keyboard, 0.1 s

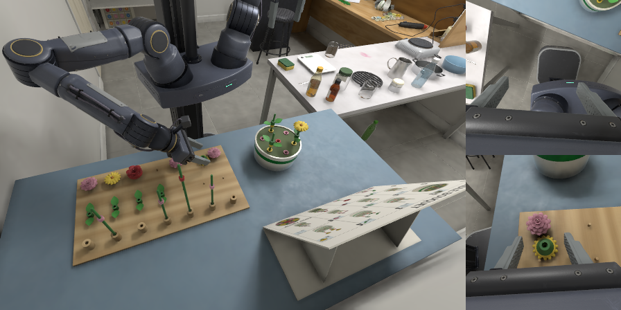R -70 581 490, 65 71 28, 40 0 -92, 65. L 191 281 839, 0 100 0, -81 0 -59, 110. Camera 632, 4 76 64, 100 -6 0

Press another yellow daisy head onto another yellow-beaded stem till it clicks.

R> f7
